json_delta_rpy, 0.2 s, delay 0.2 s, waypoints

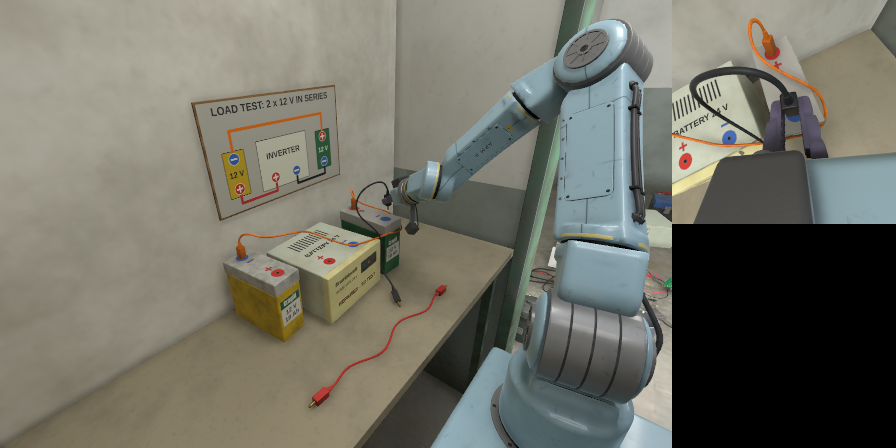R 546 -266 232, 84 -23 -50, -26 -97 1, 15. Base. Camera 66 428 576, 63 -64 -44, -73 -68 -6

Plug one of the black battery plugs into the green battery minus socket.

{"arm": {"position": {"x": 1.2, "y": 1.9, "z": -0.7}, "rotation": {"roll": 0.1, "pitch": -0.1, "yaw": -0.1}, "grip": 0.00}, "base": {"forward": -0.4, "left": 0.0, "turn_left": 0.0}}
